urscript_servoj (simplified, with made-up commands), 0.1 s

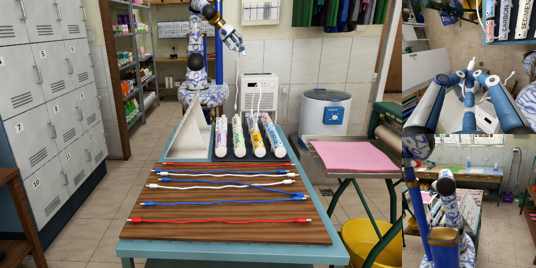R joints 1 -18 17 122 48 62 128, 334 259 1218, 14 65 -75, -60 -54 -59, 0, tips 0 -9 148, 2 1 145, -7 6 148. Torso joints 563. Base. Camera 1855 112 1345, -93 -5 -37, -4 100 -4
servoj([0.0147, -0.3155, 0.3039, 2.1351, 0.8448, 1.0739, 2.2360])
rq_move(255)
set_thumb([0.000, -0.009, 0.148])
set_index([0.002, 0.001, 0.145])
set_middle([-0.007, 0.006, 0.148])
set_torso([0.563])
set_base([0.000, 0.000, 0.0000])

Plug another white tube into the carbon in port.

servoj([0.0149, -0.3155, 0.3034, 2.1348, 0.8446, 1.0751, 2.2364])
rq_move(249)
set_thumb([0.000, 0.006, 0.139])
set_index([-0.010, -0.006, 0.136])
set_middle([0.010, -0.006, 0.136])
